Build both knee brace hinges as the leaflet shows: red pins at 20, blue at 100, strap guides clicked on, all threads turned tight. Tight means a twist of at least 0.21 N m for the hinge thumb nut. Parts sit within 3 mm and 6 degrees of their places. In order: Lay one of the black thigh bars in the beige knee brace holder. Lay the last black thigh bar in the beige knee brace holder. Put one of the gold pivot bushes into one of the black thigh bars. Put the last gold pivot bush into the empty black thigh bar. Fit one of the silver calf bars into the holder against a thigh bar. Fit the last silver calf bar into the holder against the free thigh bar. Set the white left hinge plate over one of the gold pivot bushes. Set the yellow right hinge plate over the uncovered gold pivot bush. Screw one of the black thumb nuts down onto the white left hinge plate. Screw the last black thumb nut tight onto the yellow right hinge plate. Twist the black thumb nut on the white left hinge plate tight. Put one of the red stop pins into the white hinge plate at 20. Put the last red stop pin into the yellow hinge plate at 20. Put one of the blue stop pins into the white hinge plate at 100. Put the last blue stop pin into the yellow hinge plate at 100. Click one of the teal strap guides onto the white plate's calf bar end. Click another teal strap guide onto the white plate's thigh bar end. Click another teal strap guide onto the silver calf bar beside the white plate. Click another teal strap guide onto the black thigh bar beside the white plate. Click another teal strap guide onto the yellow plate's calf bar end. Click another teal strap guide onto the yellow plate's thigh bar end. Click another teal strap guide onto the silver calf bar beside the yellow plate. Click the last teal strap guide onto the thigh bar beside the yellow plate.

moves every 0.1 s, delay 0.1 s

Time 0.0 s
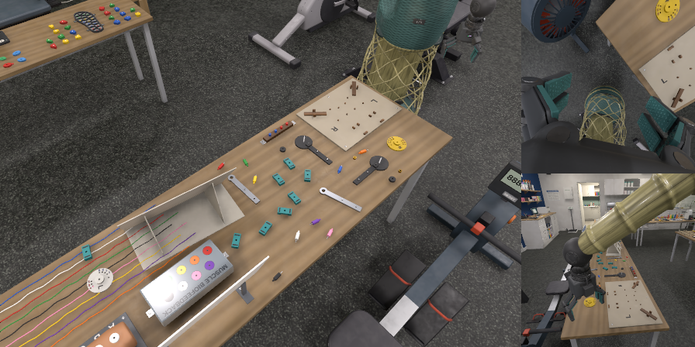C553 R713731584500600500404500528112e670611678

hold
R500498500
R500492500e500493500
R500485500e500484499
R501479500e500479500
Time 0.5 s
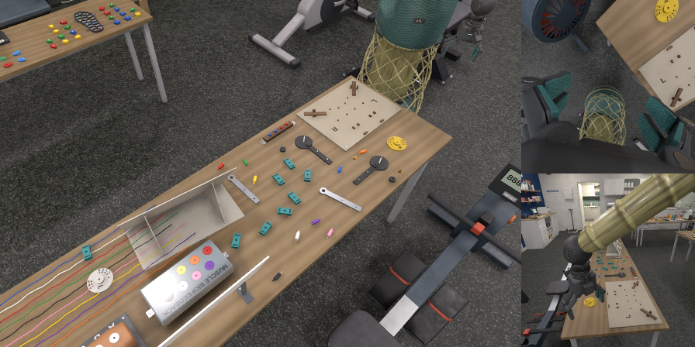C553 R713728584500600500404500528112e670610678

R501475500e500478502
R500475500e500478502
R500476501e500478501
R500479501e500479500
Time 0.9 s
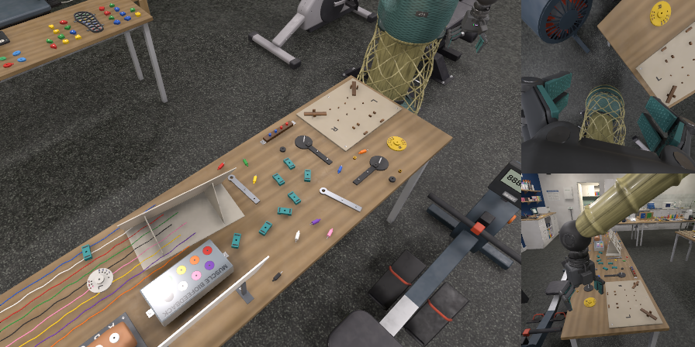C553 R713718584500600500404500528112e670600679

R500481500e500480499
R500481500e500480499
R500479500e500479500
R500479500e500479500
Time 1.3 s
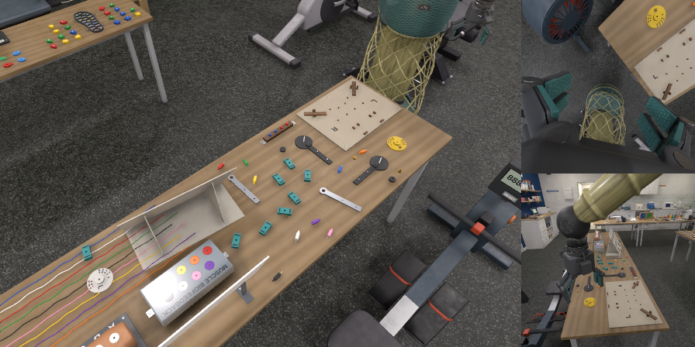C553 R713709584500600500404500528112e670591679

R500480500e500480499
R500485500e501481498
R501492500e501487497
hold
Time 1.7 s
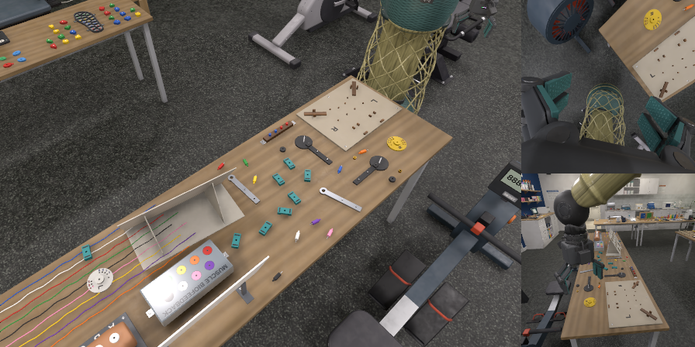C553 R713701584500600500404500528112e670582678

R500500500
hold
hold
hold
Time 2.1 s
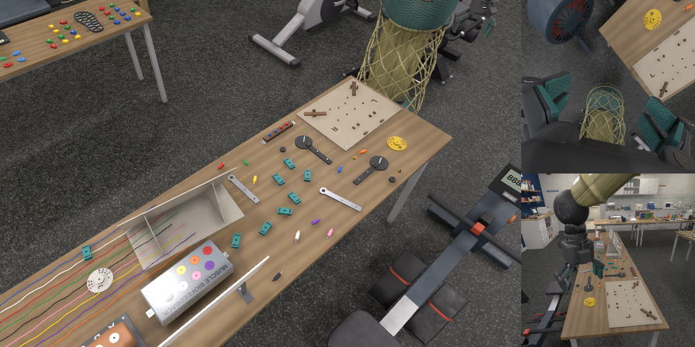C553 R713701584500600500404500528112e670581678

hold
B499500502
B498500505
B497500508
B497500510
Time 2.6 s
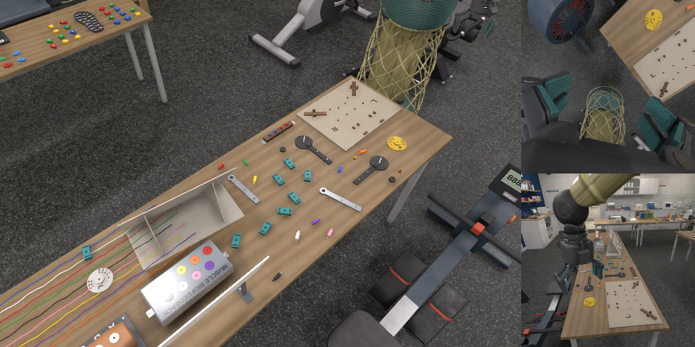C553 R715701585500600500404500527112e671581678

B496500512
B495500514
B494500515
B494500516
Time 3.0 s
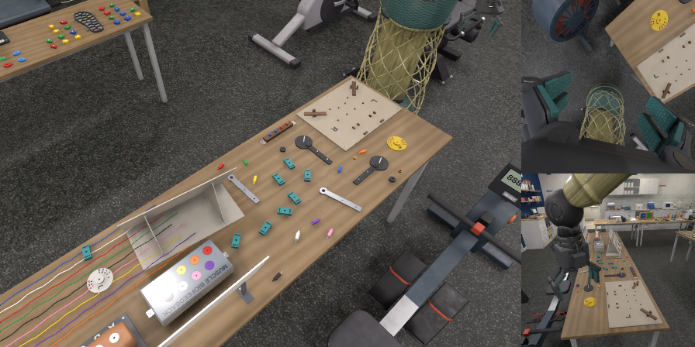C553 R721701586500600500403500524112e673581678

B494500517
B494500517
B494500516
B495500515
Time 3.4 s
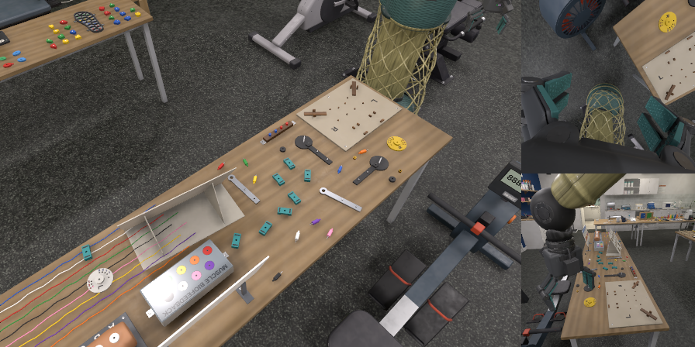C553 R729701589500600500402500519112e678581678

B495500515
B495500513
B496500511
B497500509
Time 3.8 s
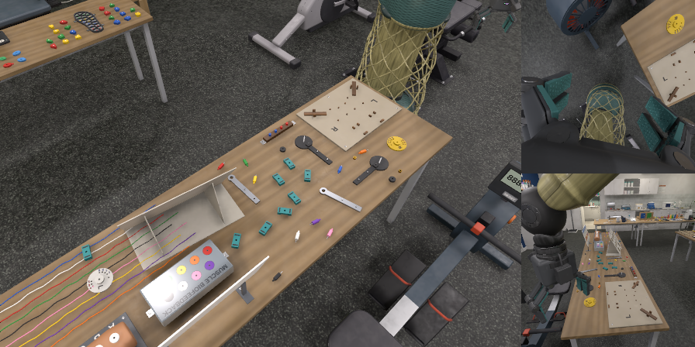C553 R737701591500600500401500515112e681581678

B497500507
B498500505
hold
hold
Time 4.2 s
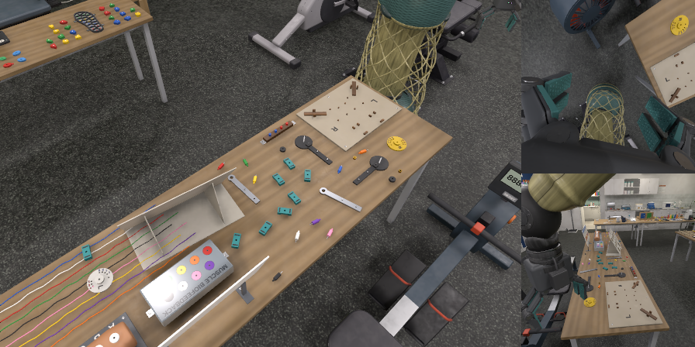C553 R741701593500600500401500512112e683581678

hold
hold
hold
hold
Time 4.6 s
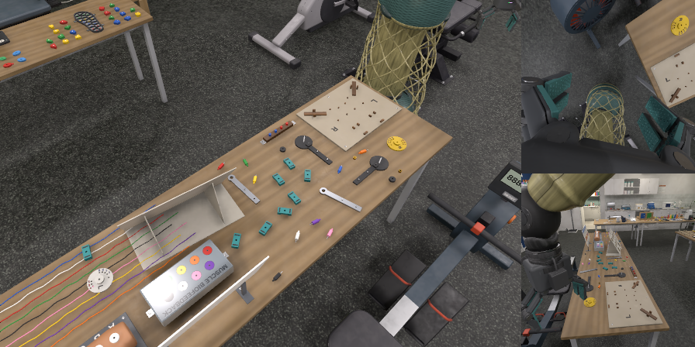C553 R741701593500600500401500512112e683581678

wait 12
B500500499
B501500495
B502500489
B503500483
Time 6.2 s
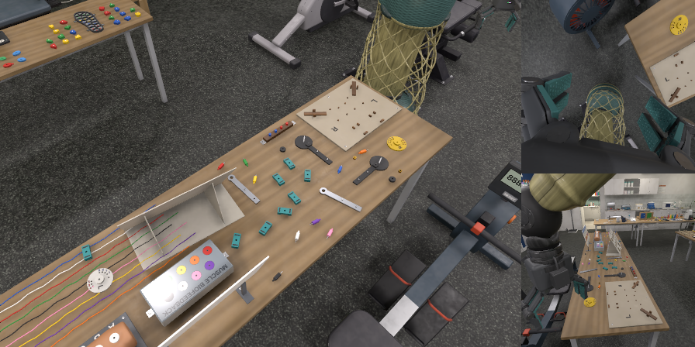C553 R739701592500600500401500513112e683581678

B503500478
R499500500 B504500472
B505500466
B506500461
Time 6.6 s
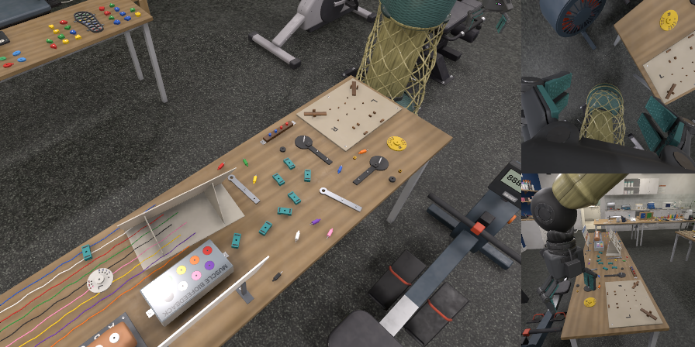C553 R727701590500600500402500521112e678581680

R499500500 B507500456
B508500451
B509500446
B510500441
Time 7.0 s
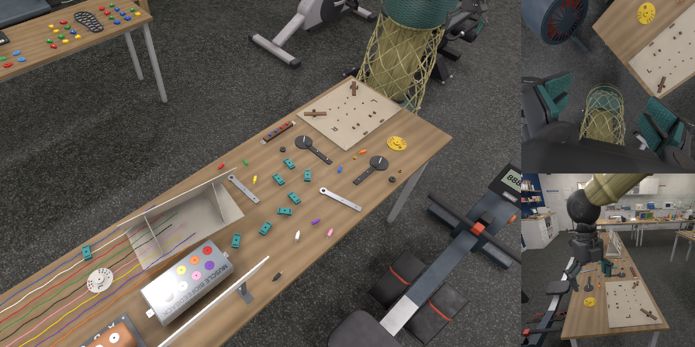C553 R704701589500600500406500534112e668581684

R499500500 B510499437
B511499433
B511499430
B512499427
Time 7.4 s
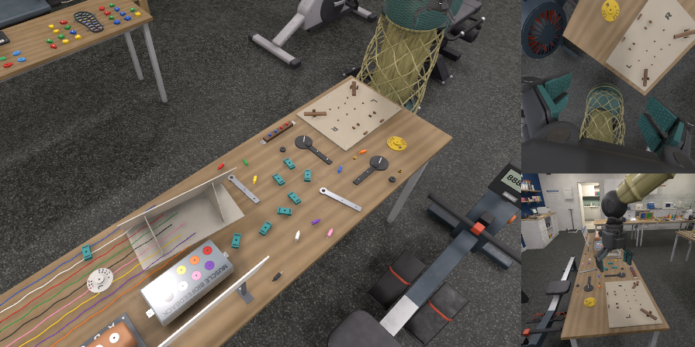C553 R671701592500600500414500552112e655581692

B512499425
B513499422
B513499420
B513499418
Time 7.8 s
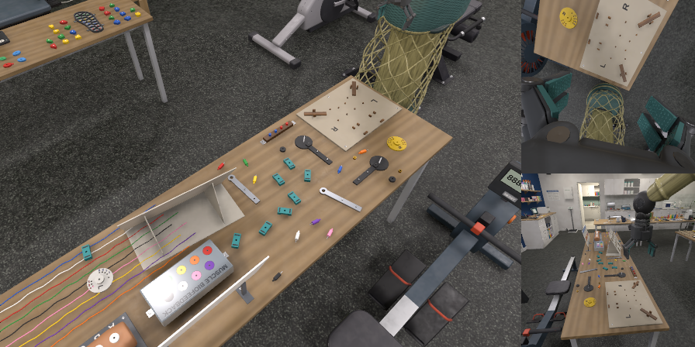C553 R634701604500600500429500570112e642581705

R500499501 B513499417
B514499416
B514499416
B514499415
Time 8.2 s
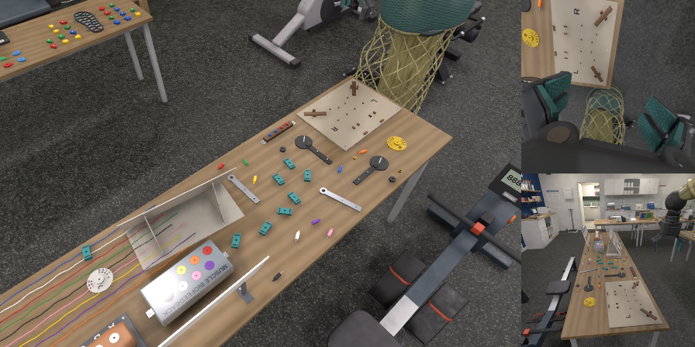C553 R597701627500600500449500586112e631581722

B513499416
B513499417
B513499418
B513499419
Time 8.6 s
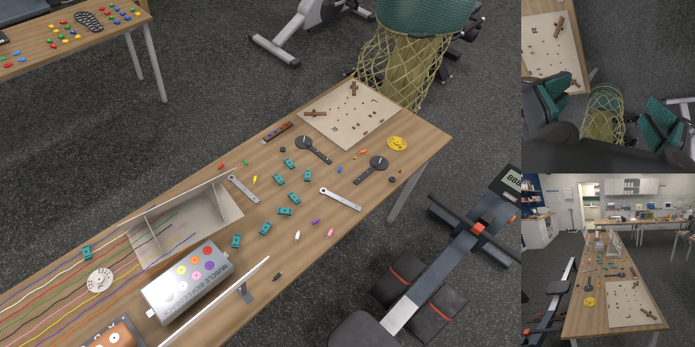C553 R568701658500600500473500596112e625581742

B513499421
B512499424
B512499427
B512499431
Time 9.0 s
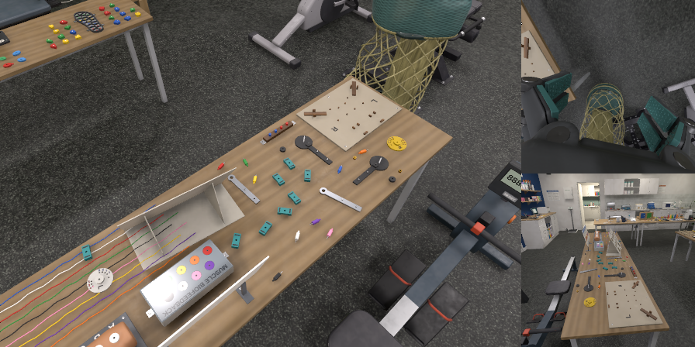C553 R549701693500600500497500600112e624581761

R500500499 B511499434
B510499437
B509499442
B508499446
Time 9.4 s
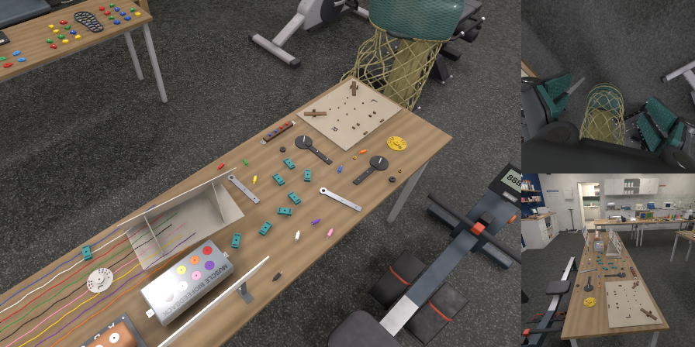C553 R540701725500600500517500599112e627581777

B508499451
R500500499 B507499456
B506499461
B506499466
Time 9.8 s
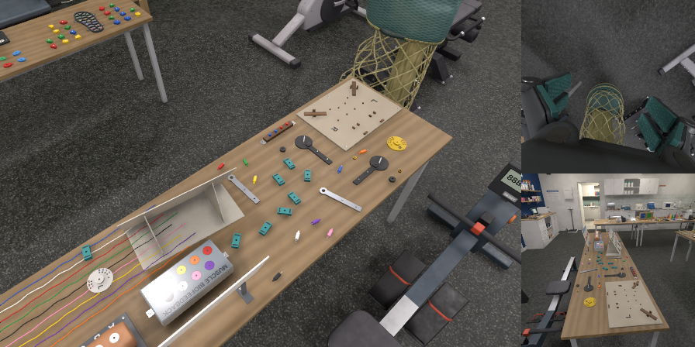C553 R537701749500600500531500595112e632581788

B505499472
R500500499 B503499478
R500500498 B502499483
B502499488
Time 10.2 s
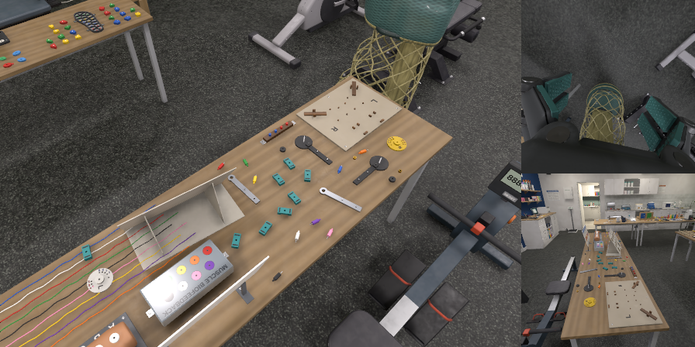C553 R537701762500600500538500592112e635581794

B501499494
B501499499
R500500499 B504499503
B507499506
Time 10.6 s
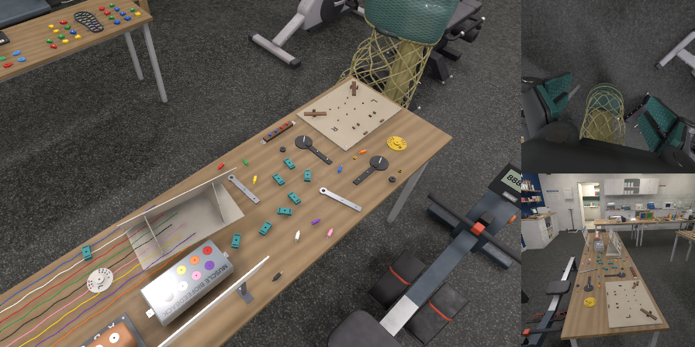C553 R537701765500600500540500592112e636581796

B511500509
B515500512
B518500515
B521500518
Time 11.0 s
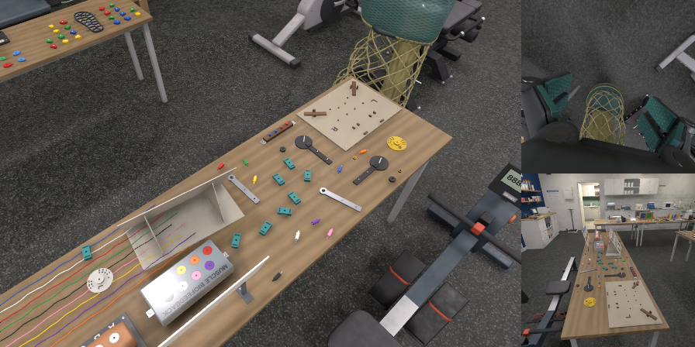C553 R531701763499600500538500593112e630581796

B525500520
R499500499 B528500523
B531501527
B534501529
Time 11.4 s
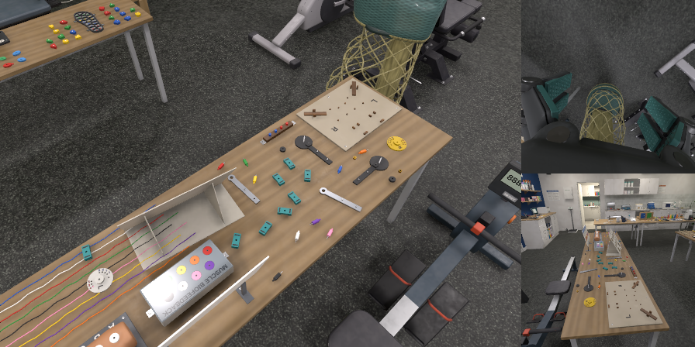C553 R520701759499600500533500594112e618581797

B538501530
B541501532
B544502534
B546502536
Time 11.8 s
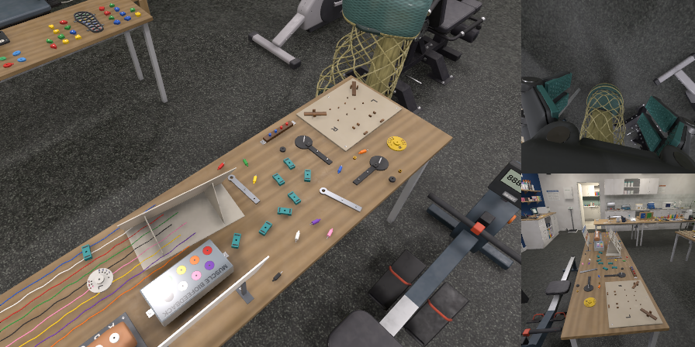C553 R502701751499600500525500597112e597581797

B549502536
B552503537
R500500500 B555503539
B557503538
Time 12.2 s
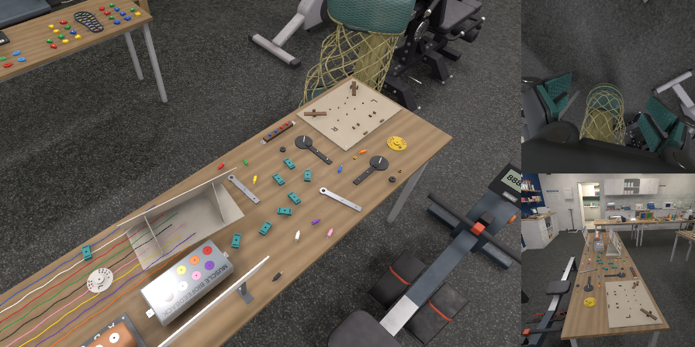C553 R481701737499600500514500599112e571581794

B558503539
B560503541
B563503541
B565503542
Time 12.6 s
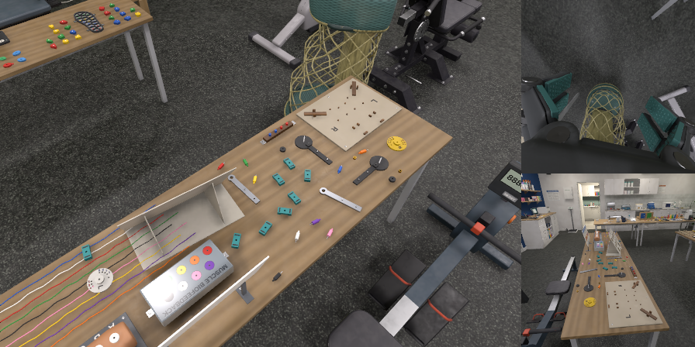C553 R458701719500600500502500600112e540581787

R499501499 B566504544
B567504545
B568503543
B570503544
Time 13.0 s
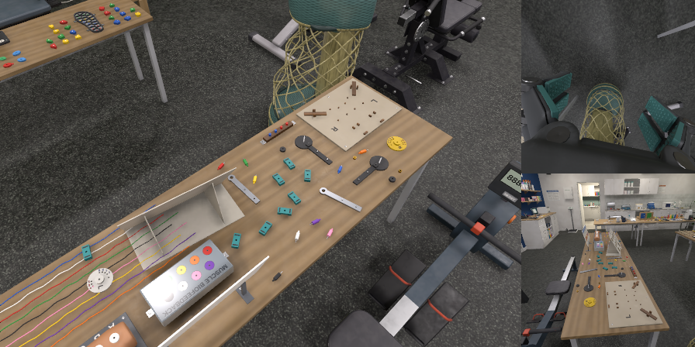C553 R434701696500600500487500599112e507581774

B571504547
B571504547
B572504546
B573504547
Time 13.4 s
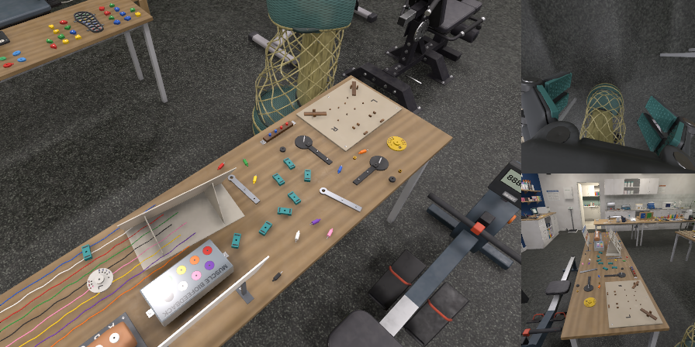C553 R413701668500600500473500596112e474581757

B572504547
B572504547
B573504548
B573504547
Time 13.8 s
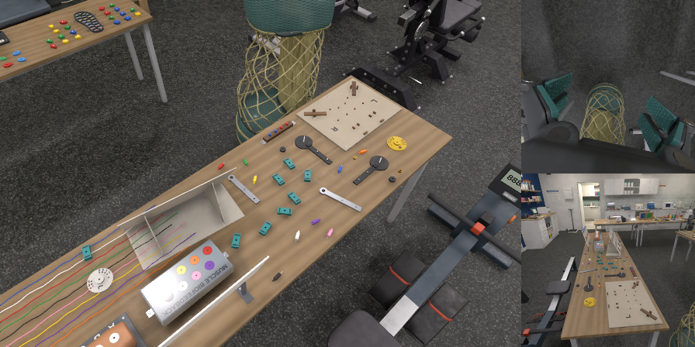C553 R396701637500600500459500591112e442581734

B572504546
B571503546
B570503545
B569503545
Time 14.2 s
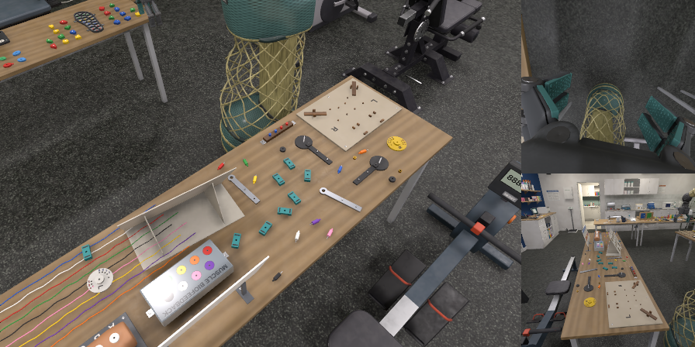C553 R384701603500600500446500584112e415581706

B568503544
B567503543
B566503543
B564503541
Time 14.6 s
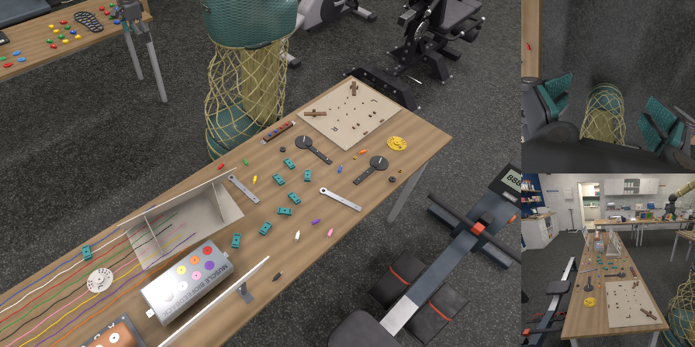C553 R377701570500600500434500575112e393581676

B562502539
B561502538
B559502538
B556502536
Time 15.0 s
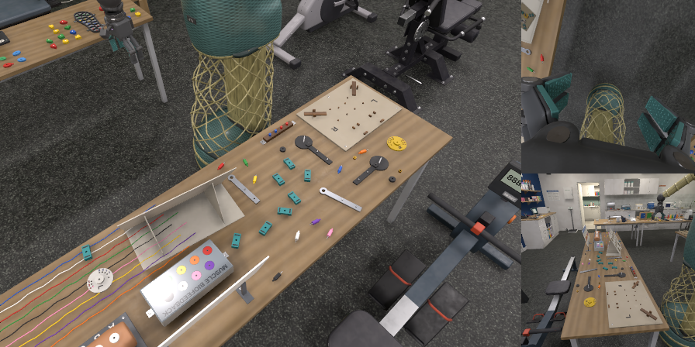C553 R375701539500600500425500566112e377581646

B554502535
B551502533
B549502531
B546501529
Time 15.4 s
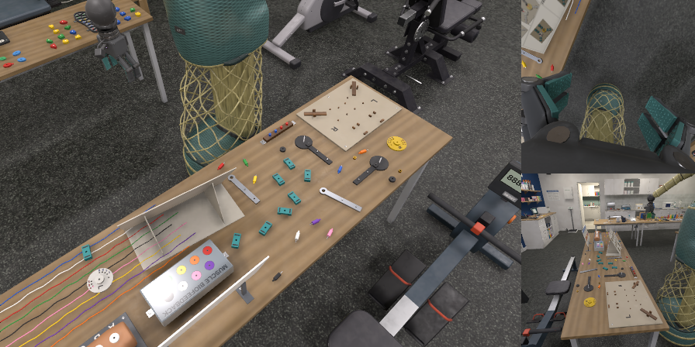C553 R377701513500600500418500557112e367581619

B543501527
B541501526
B538501524
R500500500 B535501522
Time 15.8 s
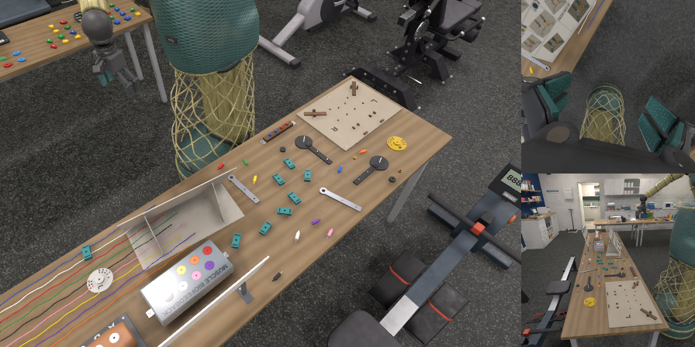C553 R380701492500600500413500550112e360581596

B531501519
B528500517
R500499502 B525500514
B521500514
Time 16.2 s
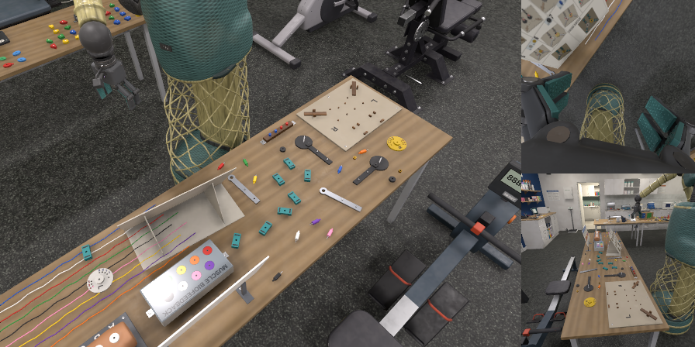C553 R383701478500600500410500544112e357581579

B518500512
B515500510
B511500509
B508500507
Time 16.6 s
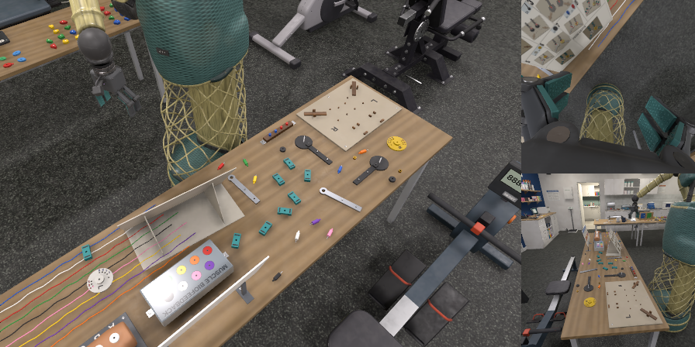C553 R385701470500600500409500541112e355581569

hold
B501500504
B500500508
B500500514
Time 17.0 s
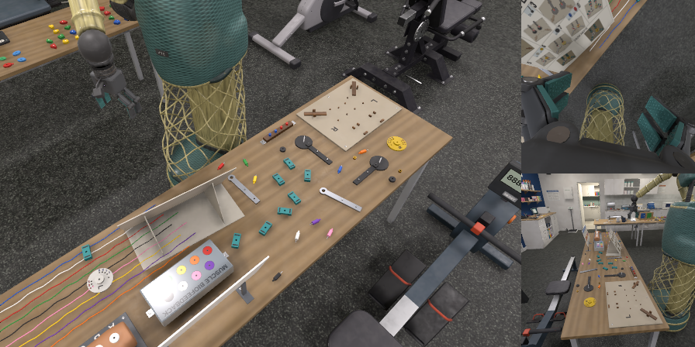C553 R386701468500600500408500540112e355581567

B500500521
R501500499 B500500528
B500500534
B500500540
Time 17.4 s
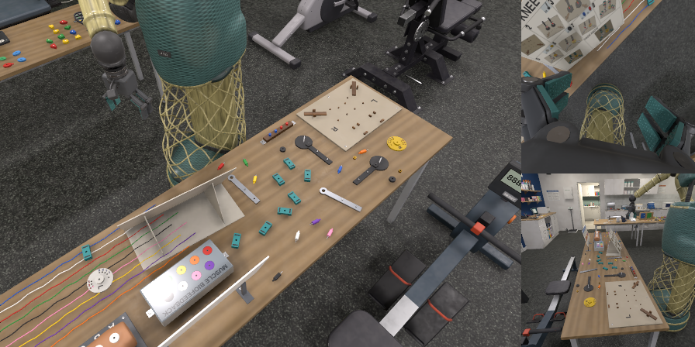C553 R397701466500600500406500534112e359581563

R501500500 B500500546
B499500552
B499500558
B500500563
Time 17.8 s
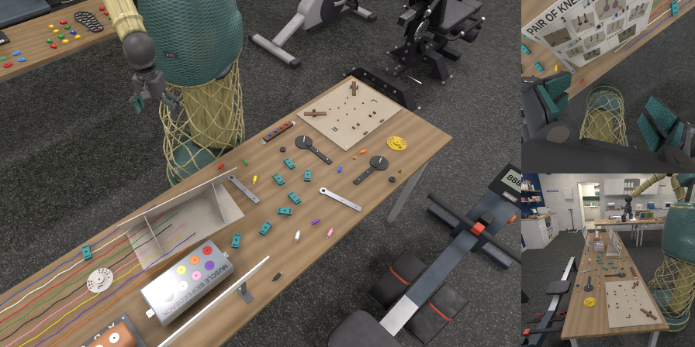C553 R421701465500600500402500519112e368581555

R501500500 B500500567
B500500570
R501500501 B500500574
B500500577
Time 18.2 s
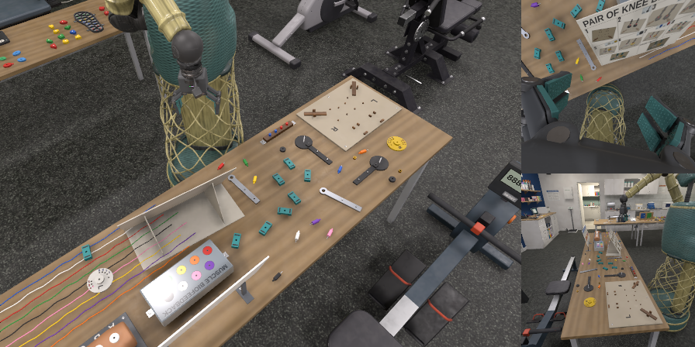C553 R454701469500600500400500499112e383581547

B500500580
B500500581
B499500583
B499500583
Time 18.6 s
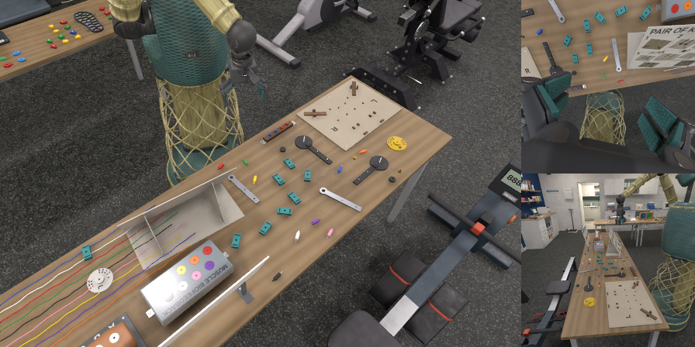C553 R491701483500600500403500474112e403581541

B500500583
B500500582
B500500582
B500500580
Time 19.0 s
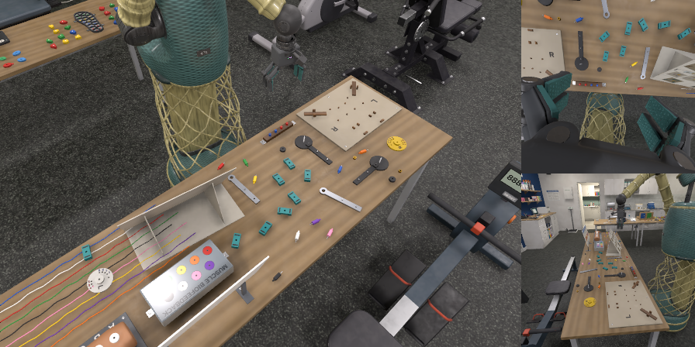C553 R525701506500600500413500451112e425581540

B500500577
B500500574
B500500570
B499500566
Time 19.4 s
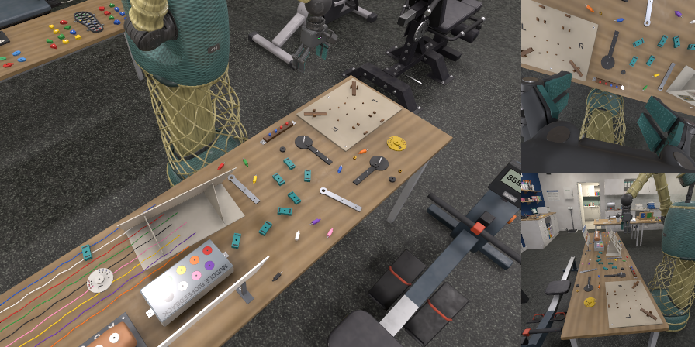C553 R549701534500600500427500432112e445581544

B499500561
B500500557
B500500551
R500500499 B500500545
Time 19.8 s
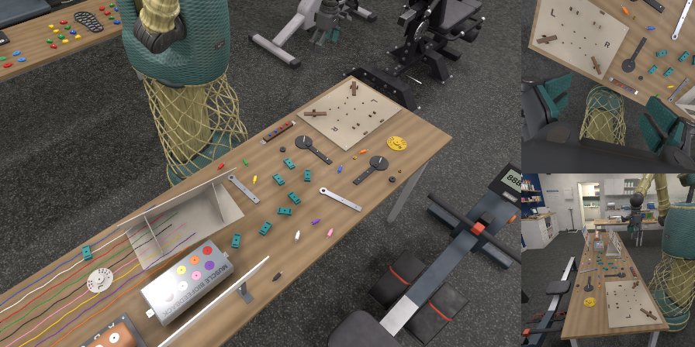C553 R564701560500600500441500420112e459581550

B500500539
B500500533
R500500499 B500500526
R500500499 B500500519
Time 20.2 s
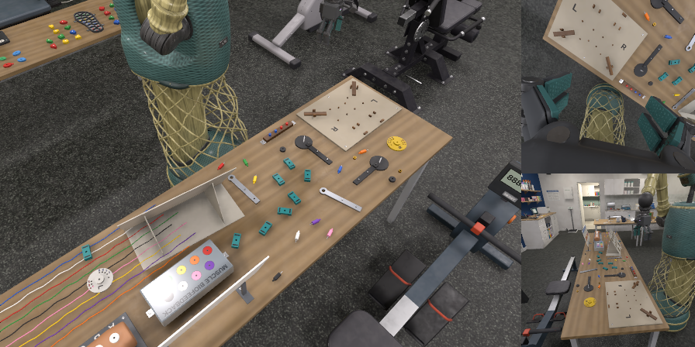C553 R570701577500600500450500413112e468581556

B500500512
R499500499
hold
hold
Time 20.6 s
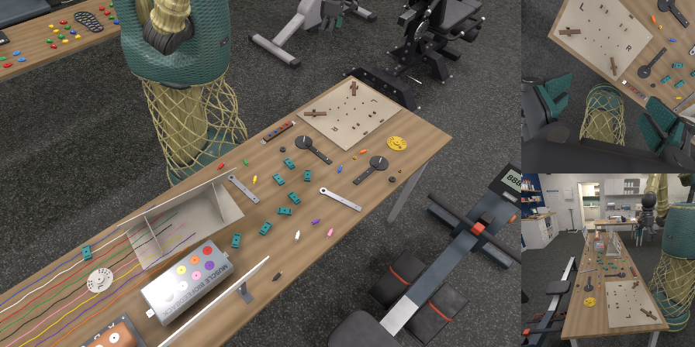C553 R571701581500600500453500412112e471581558

hold
hold
R501502497500499500460
R504506493500497500460
R508513485500494500460
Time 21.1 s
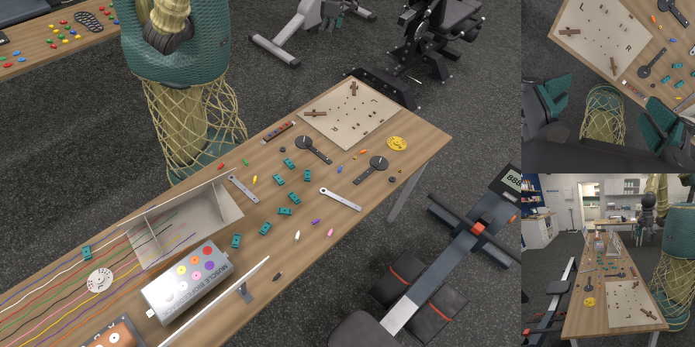C553 R571701580500600500453500412108e471581557

R513520476500492500460
R518527467500488500478
R521532461500485500500
R522535458500484500500
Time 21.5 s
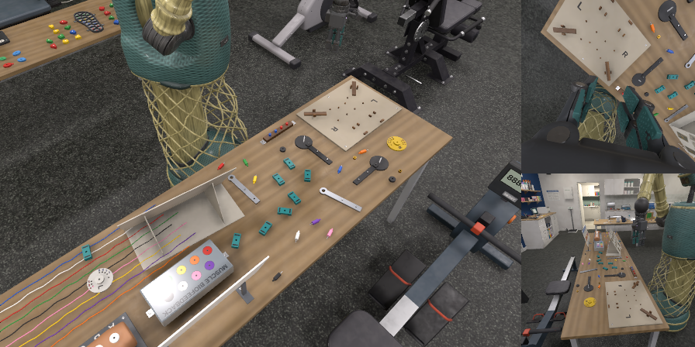C553 R577710570500600500465500406045e478586549

R523536457500484500500
R523536457500484499500
R523536456500484499500e523534462
R523537456499484499500e522536463
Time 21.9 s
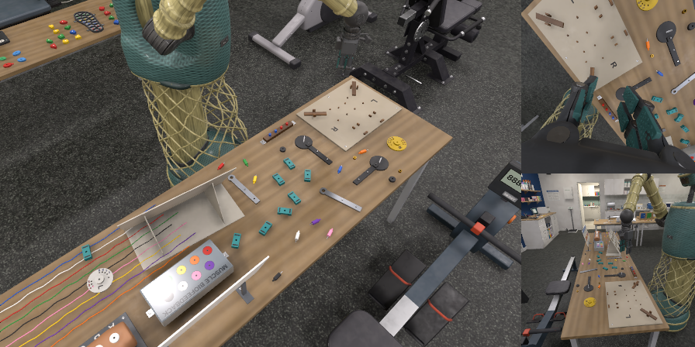C553 R586726551500600501489501401046e489599533

R524537456499484499500e520537466
R524536457500484499500e519539469
R523536457500484499500e517540470
R523536456500483499500e516542471
